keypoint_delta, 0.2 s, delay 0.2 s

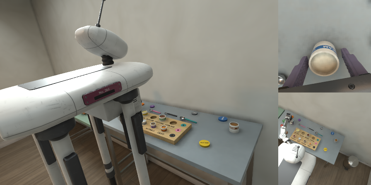R -122 612 1426, 1 100 0, -74 1 68, 68. Base. Camera 649, -5 31 95, 99 16 0

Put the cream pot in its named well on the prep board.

R500495499480500520521499482 B500500500
